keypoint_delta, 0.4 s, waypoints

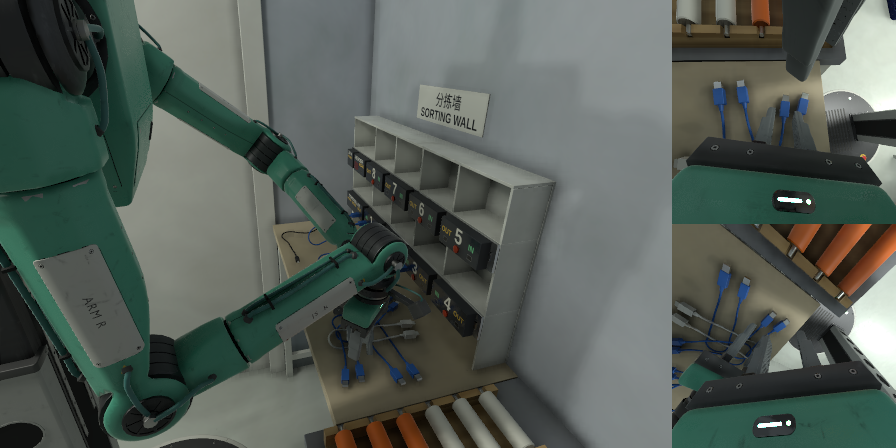R 49 485 521, -11 99 5, -47 0 -88, 38. L 56 555 583, 3 82 -57, -100 -1 -6, 26. Base. Camera 605, 0 42 91, 100 -1 0

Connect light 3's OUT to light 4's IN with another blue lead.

R499501501 L498502500502500501502500501 B500500500
